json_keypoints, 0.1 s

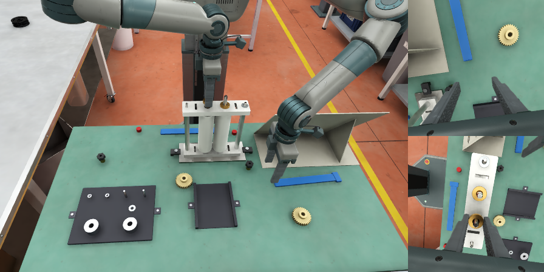R 446 -32 1046, -1 0 -100, 100 0 -1, 32. L 625 177 887, 0 0 -100, 100 0 0, 72. Base. Camera 1111 -111 1602, -67 7 -74, 7 100 4
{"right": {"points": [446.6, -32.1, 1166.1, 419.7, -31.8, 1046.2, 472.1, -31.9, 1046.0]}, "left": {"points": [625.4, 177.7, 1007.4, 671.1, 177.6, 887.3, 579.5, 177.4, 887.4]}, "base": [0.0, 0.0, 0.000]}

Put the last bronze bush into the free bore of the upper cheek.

{"right": {"points": [446.0, -32.3, 1162.3, 424.2, -31.9, 1042.4, 467.0, -31.9, 1042.2]}, "left": {"points": [625.2, 177.5, 1007.6, 670.9, 177.5, 887.5, 579.3, 177.4, 887.6]}}
